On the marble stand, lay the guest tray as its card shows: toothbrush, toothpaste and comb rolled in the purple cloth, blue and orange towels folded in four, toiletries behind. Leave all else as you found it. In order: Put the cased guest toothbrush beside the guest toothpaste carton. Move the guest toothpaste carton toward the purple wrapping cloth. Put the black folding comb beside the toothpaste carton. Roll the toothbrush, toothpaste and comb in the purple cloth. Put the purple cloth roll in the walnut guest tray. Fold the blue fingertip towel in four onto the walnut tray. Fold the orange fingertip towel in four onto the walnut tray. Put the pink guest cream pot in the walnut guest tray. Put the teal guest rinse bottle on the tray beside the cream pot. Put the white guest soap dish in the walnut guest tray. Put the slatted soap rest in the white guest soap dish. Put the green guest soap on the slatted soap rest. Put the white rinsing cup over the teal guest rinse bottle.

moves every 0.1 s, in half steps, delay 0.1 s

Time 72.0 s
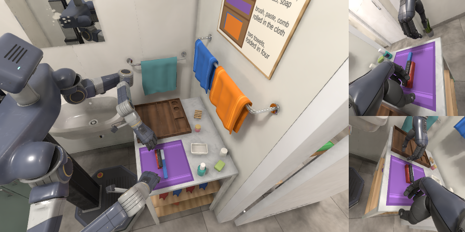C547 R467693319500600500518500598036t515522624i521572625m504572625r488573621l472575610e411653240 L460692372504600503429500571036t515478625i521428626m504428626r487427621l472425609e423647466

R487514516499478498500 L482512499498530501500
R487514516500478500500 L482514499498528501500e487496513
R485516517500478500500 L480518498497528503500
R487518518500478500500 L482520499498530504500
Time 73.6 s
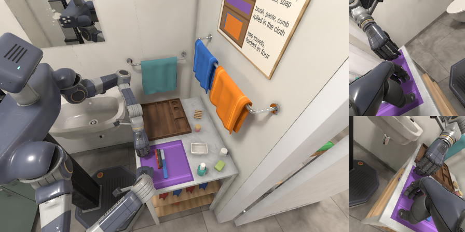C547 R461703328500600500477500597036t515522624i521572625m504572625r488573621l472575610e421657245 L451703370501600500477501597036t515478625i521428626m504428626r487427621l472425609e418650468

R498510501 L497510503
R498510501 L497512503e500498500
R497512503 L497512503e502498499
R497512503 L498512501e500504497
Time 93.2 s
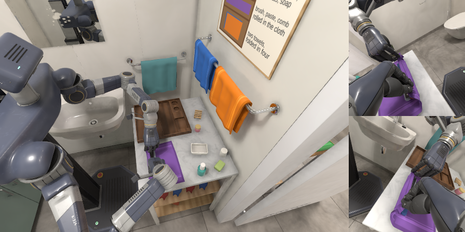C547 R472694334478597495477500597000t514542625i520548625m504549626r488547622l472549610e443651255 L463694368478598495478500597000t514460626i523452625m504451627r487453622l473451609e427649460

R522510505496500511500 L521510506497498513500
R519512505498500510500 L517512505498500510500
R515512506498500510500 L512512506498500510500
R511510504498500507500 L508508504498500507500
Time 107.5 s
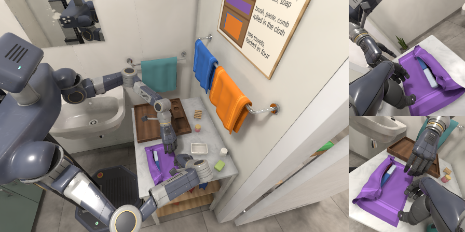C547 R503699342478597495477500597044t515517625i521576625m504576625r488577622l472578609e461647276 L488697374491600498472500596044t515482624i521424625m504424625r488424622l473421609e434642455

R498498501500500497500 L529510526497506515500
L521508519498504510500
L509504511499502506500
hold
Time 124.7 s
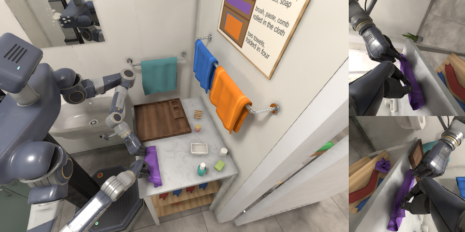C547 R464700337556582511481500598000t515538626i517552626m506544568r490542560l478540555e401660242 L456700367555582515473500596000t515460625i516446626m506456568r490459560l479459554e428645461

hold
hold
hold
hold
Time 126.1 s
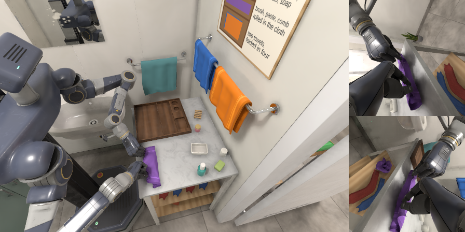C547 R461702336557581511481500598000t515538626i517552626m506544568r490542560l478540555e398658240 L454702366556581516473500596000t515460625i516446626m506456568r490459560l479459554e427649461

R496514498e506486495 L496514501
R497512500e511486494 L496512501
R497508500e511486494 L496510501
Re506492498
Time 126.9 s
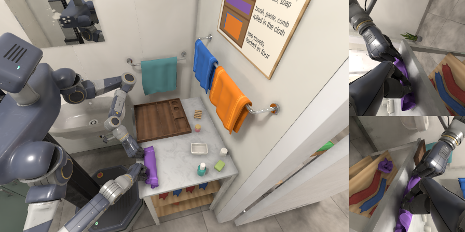C547 R461706336557581511481500598000t515538626i517552626m506544568r490542560l478540555e400654239 L453705366556581516473500596000t515460626i516446626m506456568r490459560l479459554e426651460

hold
hold
hold
hold
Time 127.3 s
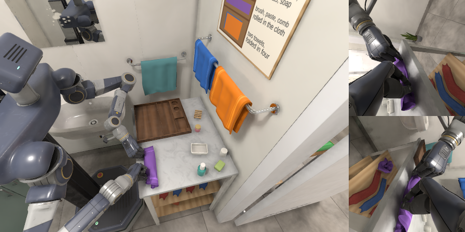C547 R461706336557581511481500598000t515538626i517552626m506544568r490542560l478540555e400654239 L453705366556581516473500596000t515460626i516446626m506456568r490459560l479459554e426651460

hold
hold
R499500498t500509498i500493498m500500501r500500501 L498500504t500493498i501507498m500500501l501500501
R499500496t500500499i499502500m500500503r500500502l500500502 L498500507t500502499i500498500m500500503r500500502l500500502
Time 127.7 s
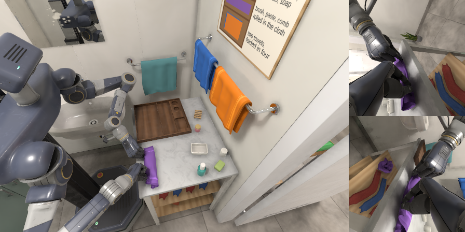C547 R461706336557581512481500598000t515538626i517552626m506544568r490542560l478540555e400654239 L453705366556581516473500596000t515460626i516446626m506456568r490459560l479459554e426651461

R498500494t500490499i498514501m500500505r500498504l500499504 L495498507t500512499i499487500m500500505r500501503l500500503
R498498494t501485498i498519500m500500506r500498504 L495498507t501516499i499483499m500500505r500502503
R501498494m500500504 L498500507t500515499r500501503
R499498496i499512498r500500502l501500501 L497500505t500508500l500501501
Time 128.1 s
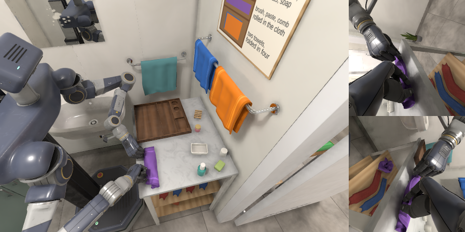C547 R461706334557581511481500598011t515528625i515564627m506544573r490540564l478539559e399652238 L453705368556581516473500596012t515472625i516434626m506456573r490461564l479459557e425650462

R499500496t500497500i500504499 L495500507
R499500496 L495498507r500499501l500501501
R499498496 L497498505
R499498496 L497500505l500500501
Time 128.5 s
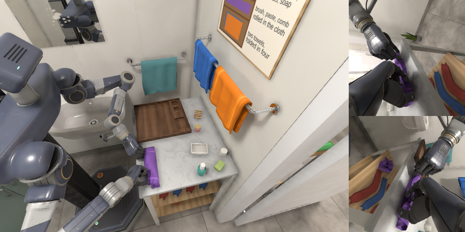C547 R461706333557581511481500598020t515523624i515571626m506544574r490540566l479539559e399650238 L452705369556581516473500596019t515477625i515429625m506456574r490460565l478461558e424650463

R499498496
R499500498
L498498501
hold
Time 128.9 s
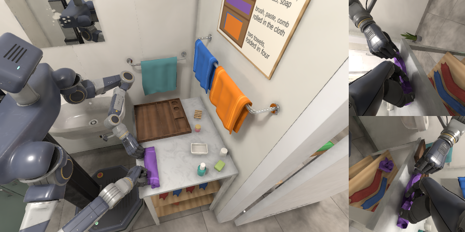C547 R461706333557581511481500598020t515523625i515571626m506544574r490540566l479539559e399650238 L452705369556581516473500596019t515477625i515429625m506456574r490460566l478460559e424650464

hold
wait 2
R492488496500502500500e499482496 L493490503
R488476492500502503500e502460490 L488478504500498503500
R487468484499504506500e506438488 L482468507499496506500
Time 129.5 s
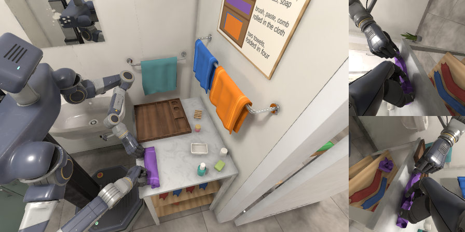C547 R460703332557582511482500598020t515523625i515571626m506544574r490540566l479539559e399646237 L451703370556582516473500596019t515477625i515429625m506456574r490460566l478460559e424648464

R491464479498506507500e501434489 L482464509498494507500
R498468476497508513500 L488464517496492511500
R506474472497508515500 L496466521494490515500
R513480472498508517500 L500470523494490515500
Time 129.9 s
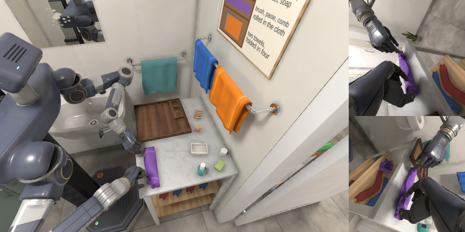C547 R460697326550586507487500599020t515523625i515571626m506544574r490540566l479539559e399633235 L449696373548586516467500595019t515477625i515429625m506456574r490460566l478460559e422642467

R520482471499510518500 L504472525493488516500
R525482470499512518500 L507472528491486518500
R530484468499512521500 L511474530491486520500
R538486467499510524500 L517478530489486522500e469454528
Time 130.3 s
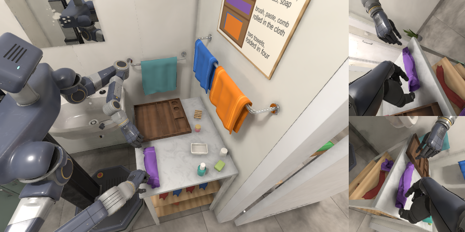C547 R465693319537593503495499600020t515523625i515571626m506544574r490540566l479539559e401630235 L450690379534593515458501591019t515477625i515429625m506456574r490460566l478460559e417635473

R545488466500512526500 L524480532488484523500e468462524
R555490466500514526500 L529482536486482524500e466474522
R560492467500512528500 L533486538486482524500
R562492468500512528500 L536490538486484524500
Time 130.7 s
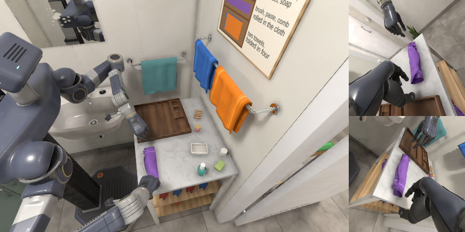C547 R476692312517599500504499600020t515523625i515571626m506544574r490540566l479539559e412628236 L456687386515598508447501585019t515477625i515429625m506456574r490460566l478460559e409628478

R560494472500512526500 L536492535486484521500
R551498477499510518500 L531494529488486517500
R537498483500506513500 L522498521493490513500
R518498491501504507500 L510498512496496508500
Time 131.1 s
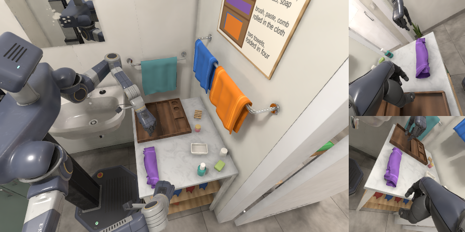C547 R487691306501600500511500599020t515523625i515571626m506544574r490540566l479539559e422629239 L462686392501600501439500579019t515477625i515429625m506456574r490460566l478460559e406629480

hold
hold
R497498500
hold
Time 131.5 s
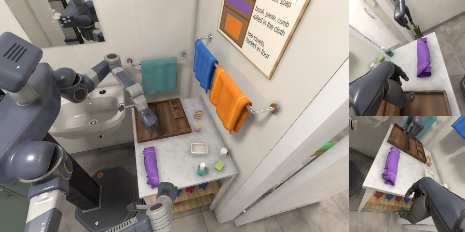C547 R487691306500600500512500599020t515523625i515571626m506544574r490540566l479539559e423629240 L462686392500600500438500579019t515477625i515429625m506456574r490460566l478460559e406630480

hold
R500500500
hold
hold
hold
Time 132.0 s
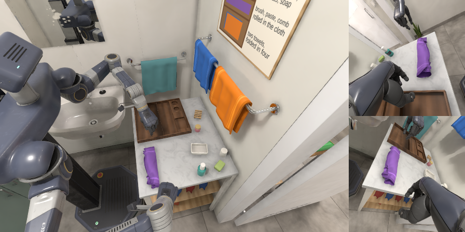C547 R488691306500600500512500599020t515523625i515571626m506544574r490540566l479539559e423629240 L463686392500600500438500579019t515477625i515429625m506456574r490460566l478460559e406630480

Lt500501500i500499501m500500501
Lt500508501i500491502m499500512r500500503l501501501
Lt500521501i502478501m498491532r499499525l502504513
Lt500529499i502474499m497463547r497474551l499491538
Lt500527497i503479498m498440538r497447551l494460547
Lt500517497i504488498m500447518r498436529l492433528
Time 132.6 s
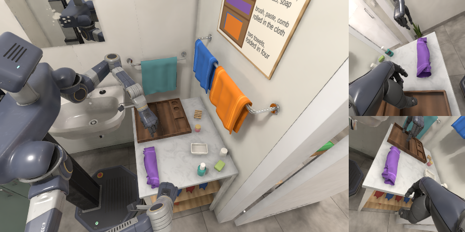C547 R488691306500600500512500599020t515523625i515571626m506544574r490540566l479539559e423629240 L463686392500600500438500579064t515500625i517405626m504437617r489450606l480461587e406630480

Li504492498m501473503r500462507l494448507
Lm501490499r501483498l498471493
Lr500493498l500491495
Li500499500r500494499
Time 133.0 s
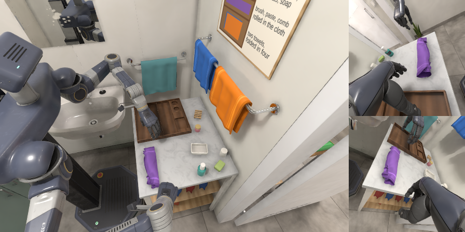C547 R488691306500600500512500599020t515523625i515571626m506544574r490540566l479539559e423629240 L463686392500600500438500579096t515512623i521395624m504395626r488398622l472400605e406630480

Lt500494501i500504501m500502500r500502500l500503501
L499500496500496500500t500490502i500510502m500511500r500512500l500505503e504488499
L498500488499490498500t500490501i500509501m500512500l500505503e512490493
L498498481500486500500t500493500i500506500m500510500r500504500l500503501e518490491
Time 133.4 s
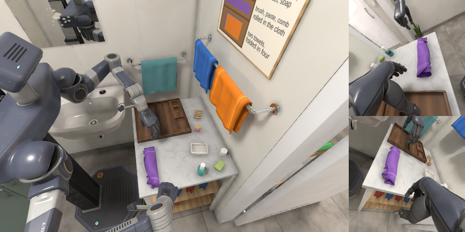C547 R488691306500600500512500599020t515523625i515571626m506544574r490540566l479539559e423629240 L463686392500600500437500577090t515505624i521401626m504400625r488402622l473403606e407628479

L500500477500480500500t500495500i500504500r500503500
L500502472502476499500i500501500m500501500r500502500
L500502469502474499500i500502500m500501500
L499502467500474500500i500502500l499497499
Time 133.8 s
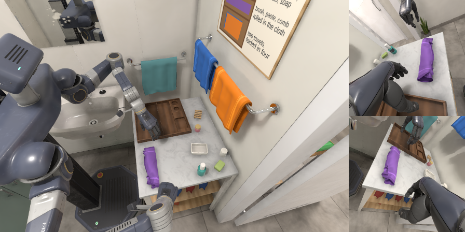C547 R488691306500600500512500599020t515523625i515571626m506544574r490540566l479539559e423630240 L463686386500600501425500567078t515499624i521406625m504407625r488407622l473409609e414626475

L499502467500474500500
R498498501 L499502467500472500500
L498504468500472500500
L499504470500472500500e544502459
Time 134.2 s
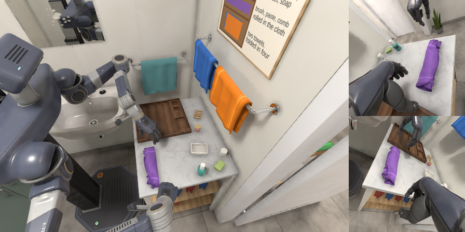C547 R488691306500600500512500599020t515523625i515571626m506544574r490540566l479539559e423630240 L463687379499600501413499550076t515499624i521408625m504408625r488407622l473407608e424628468

L499504470500472500500e545502454
L502506470500474500500e542504453
L502508470500474500500
L500506472500472500500
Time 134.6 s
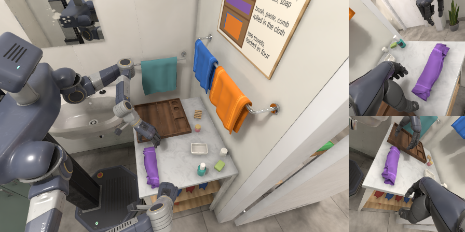C547 R488691306500600500512500599020t515523625i515571626m506544574r490540566l479539559e423629240 L464688372499600501405499531076t515499624i521408625m504408625r488407622l473407608e433629458

L499506470500472500500
L499508470501472502500
L500508469500470503500
L502510468500468503500e530510435
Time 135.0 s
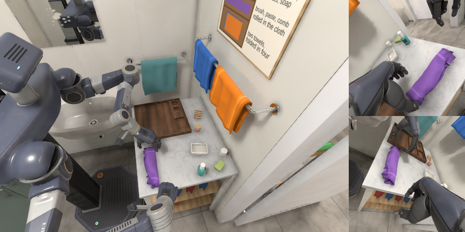C547 R488691306500600500512500599020t515523625i515571626m506544574r490540566l479539559e423629240 L464690365498600501401498510076t515499624i521408625m504408625r488407622l473407608e441632445

L502514468501466502500e527510429
L500516469501468502500e523512436
L500520472500472503500
L501524482500480503500
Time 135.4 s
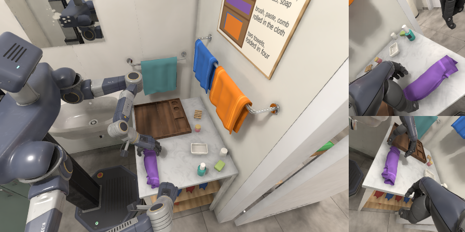C547 R488691306500600500512500599020t515523625i515571626m506544574r490540566l479539559e423629240 L465694358496600500401496485076t515499624i521408625m504408625r488407622l473407608e445634431

L500526490498488501500
L497534497
L497540500
L497538503e498518494
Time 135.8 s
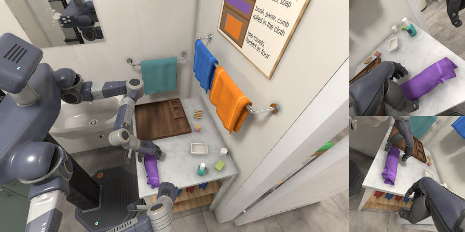C547 R488691306500600500512500599020t515523625i515571626m506544574r490540566l479539559e423629240 L465700356494600499403494477076t515499624i521408625m504408625r488407622l473407608e446639428

L498530501e499510496
L498518501
hold
hold
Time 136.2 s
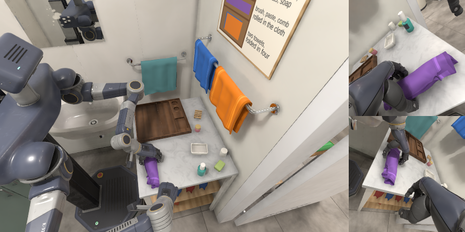C547 R488691306500600500512500599020t515523625i515571626m506544574r490540566l479539559e423629240 L465706356494600499403494478076t515499624i521408625m504408625r488407622l473407608e445641428

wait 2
Lt500495500i500505500m500505500r500505500l500505501
hold
Lt500495500m500505500r500505500l500506501
Lt500495500i500505500m500505500r500505500l499501499
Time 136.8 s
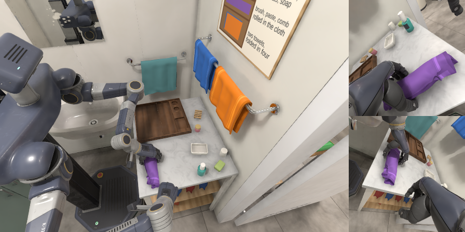C547 R488691306500600500512500599020t515523625i515571626m506544574r490540566l479539559e423629240 L465706356495600499403494478068t515495624i521412625m504412625r488411622l473414610e446641428

Li500505500m500505500r500505500l499499499
Lt500496500i500505500m500505500r500505500l499497498
Lt500496500i500505500m500505500r500505500l499497498
Lt500496500i500505500m500505500r500505500l499497498
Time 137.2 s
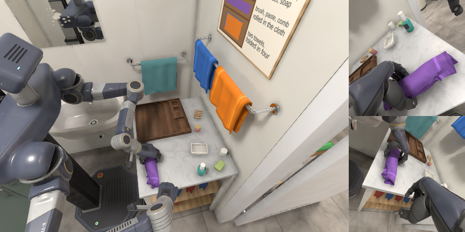C547 R488691306500600500512500599020t515523625i515571626m506544574r490540566l479539559e423629240 L465706356495600499403494478058t515490624i521417625m504417625r488417622l473418611e446641428

Lt500496500i500505500m500505500r500505500l499493498
Lt500496500i500505500m499505500r500505500l499492498
Lt500496500i500505500m499505500r500505500
Lt500496500i500505500m500505500r500505500
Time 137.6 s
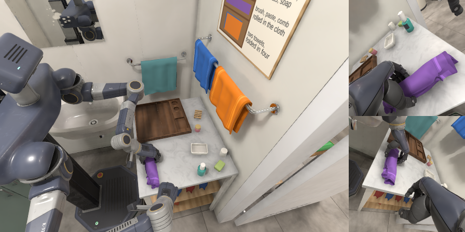C547 R488691306500600500512500599020t515523625i515571626m506544574r490540566l479539559e423629240 L465706356495600499403494478047t515485624i521424626m504423625r488423622l473413610e446641428

Lt500496500i500505500m500505500r500505500
Lt500495500i500506500m500506500r500505500
Lt500499500i500506500r500505500
Lt500499500i500507500m500503500r500501500
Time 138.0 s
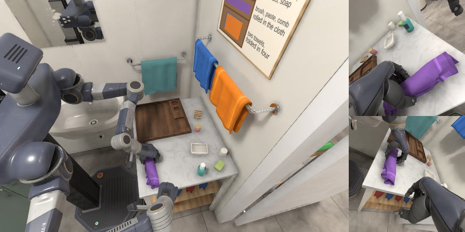C547 R488691306500600500512500599020t515523625i515571626m506544574r490540566l479539559e423629240 L465706356495600499403494478044t515486625i521427626m504428626r488428622l472410609e446641428

Lt500497499i500503499m500502499r500501500
Lt500491499i500505499m500503499r500501500
Lt500485498i500507498m500504498r500502499
Lt501483498i500509498r500502499
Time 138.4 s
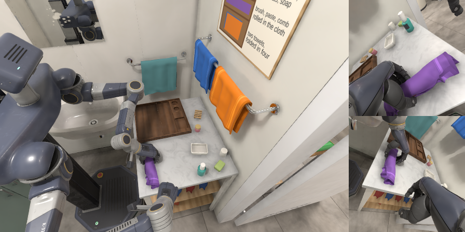C547 R488691306500600500512500599020t515523625i515571626m506544574r490540566l479539559e423629240 L465706356495600499403494478044t515487624i521429626m504429626r488430622l472410609e446641428

hold
Lm500504499
hold
hold
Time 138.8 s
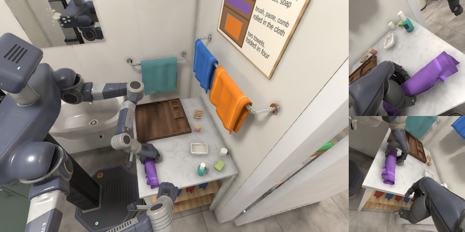C547 R488691306500600500512500599020t515523625i515571626m506544574r490540566l479539559e423629240 L465706356494600499403494478040t515484624i521430626m504430625r488430621l472410609e446641428

hold
hold
hold
hold
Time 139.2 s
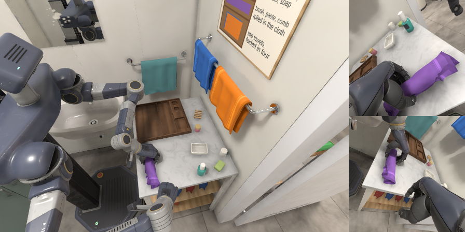C547 R488691306500600500512500599020t515523625i515571626m506544574r490540566l479539559e423629240 L465706356495600499403494478040t516485624i521430626m503430625r488430621l472410609e446641428

hold
hold
hold
hold
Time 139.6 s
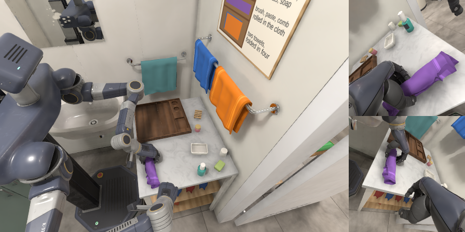C547 R488691306500600500512500599020t515523625i515571626m506544574r490540566l479539559e423629240 L465706356495600499403494478040t516485624i521430626m503430625r488430621l472410609e446641428

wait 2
L498486501
L500470503
L502456506
L503450510500502500500
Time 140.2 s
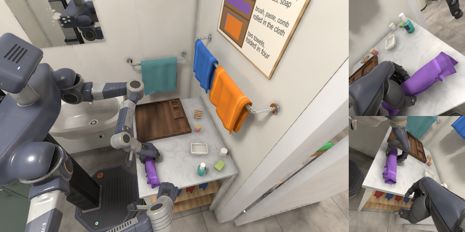C547 R488691306500600500512500599020t515523625i515571626m506544574r490540566l479539559e423629240 L466702356495600499403495478040t516485624i521430626m503430625r488431621l472410609e446639429

L507458518e498472517
L509470524500502500500
L512478537500504500500
L513482548
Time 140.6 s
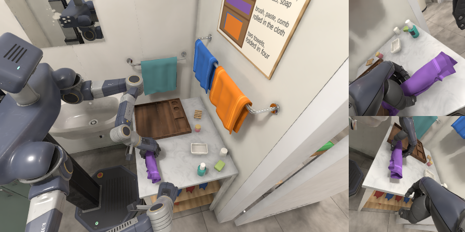C547 R488691306500600500512500599020t515523625i515571626m506544574r490540566l479539559e423629240 L468694360495600499402495479040t516485624i521430626m503430625r488431621l472410609e444634435

L515484560
L517486569500502497500e473484565
L518488573e467482568
L519490577
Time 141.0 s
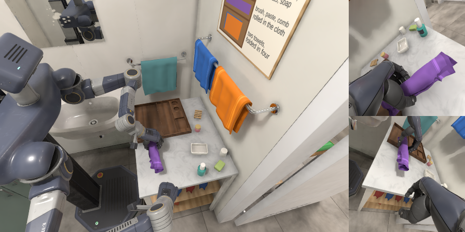C547 R488691306500600500512500599020t515523625i515571626m506544574r490540566l479539559e423630240 L472691374496600499402496481040t516485624i521430626m503430625r488431621l472410609e438631449

L517492579
L516496580500502500500
L516496574e452490559
L515496570500502497500
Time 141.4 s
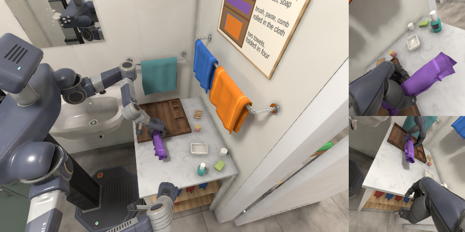C547 R488691306500600500512500599020t515523625i515571626m506544574r490540566l479539559e423630240 L476690391496600499402496482040t516485624i521430626m503430625r488431621l472410609e428630463

L513498567
L512500565
L512502565e456494538
L513502567500502497500
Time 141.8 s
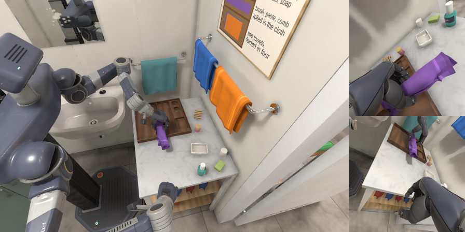C547 R488691306500600500512500599020t515523625i515571626m506544574r490540566l479539559e423629240 L479690405497600499402497483040t516485624i521430626m503430625r488431621l472410609e418629472

L513504567
L512506565
L512506565
L509508565500502497500e459498523
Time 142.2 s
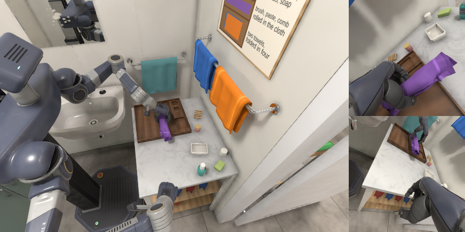C547 R488691306500600500512500599020t515523625i515571626m506544574r490540566l479539559e423629240 L482691419498600500401498484040t516485624i521430626m503430625r488431621l472410609e408630479

L509510565
L509510565
L508510561500502497500
L507512553
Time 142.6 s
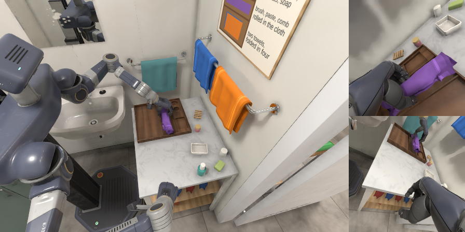C547 R488691306500600500512500599020t515523625i515571626m506544574r490540566l479539559e423630240 L485694433499600500401499485040t516485624i521430626m503430625r488431621l472410609e399631483

L505510542e484502505
L503506529e488500504
L500502516e494498502
hold
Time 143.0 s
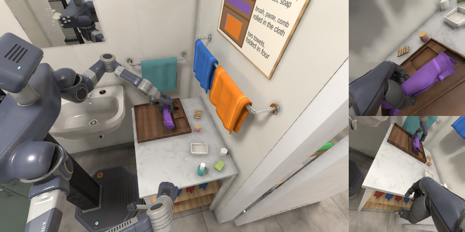C547 R488691306500600500512500599020t515523625i515571626m506544574r490540566l479539559e423629240 L486696441500600500401500486040t516485624i521430626m503430625r488431621l472410609e396632484

hold
hold
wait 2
L499498498
hold
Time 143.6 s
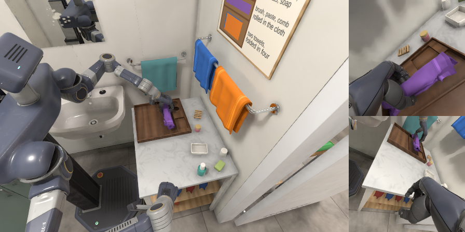C547 R488691306500600500512500599020t515523625i515571626m506544574r490540566l479539559e423629240 L486696442500600500401500486040t516485624i521430626m503430625r488431621l472410609e396631484

hold
L497498500
hold
hold
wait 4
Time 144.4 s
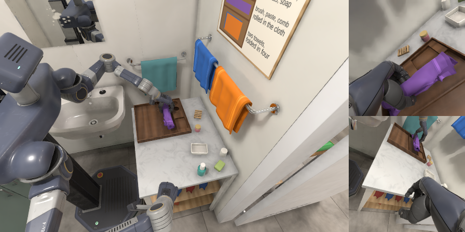C547 R488691306500600500512500599020t515523625i515571626m506544574r490540566l479539559e423629240 L486696441500600500401500486040t516485624i521430626m503430625r488431621l472410609e396631484

hold
hold
hold
hold
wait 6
